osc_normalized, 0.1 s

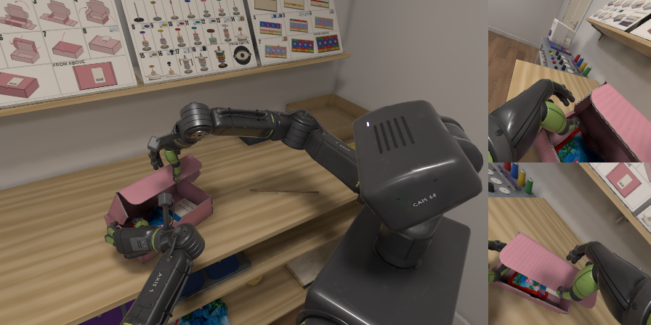R 595 -27 968, 8 1 -100, 100 -6 8, 60, tips 15 9 124, 23 84 126, 6 85 125, -10 40 66, -21 40 59. L 607 116 868, 84 -36 -40, -40 -92 0, 32, tips 15 -23 124, 24 -71 125, 6 -70 125, -10 -40 66, -21 -39 60. Base. Camera 27 387 1466, 49 -66 -57, -79 -61 2

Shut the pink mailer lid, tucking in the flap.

[0.000, 0.000, 0.000, 0.000, 0.000, 0.000, -0.25, 0.000, 0.000, 0.000, 0.000, 0.000, 0.000, 0.000, 0.000, 0.000, 0.000, 0.000, 0.000, 0.000, 0.000, 0.000, -0.046, 0.004, -0.003, 0.000, 0.000, 0.000, 0.33, 0.000, 0.000, 0.000, 0.000, 0.000, 0.000, 0.000, 0.000, 0.000, 0.000, 0.000, 0.000, 0.000, 0.000, 0.000, 0.000, 0.000, 0.000]
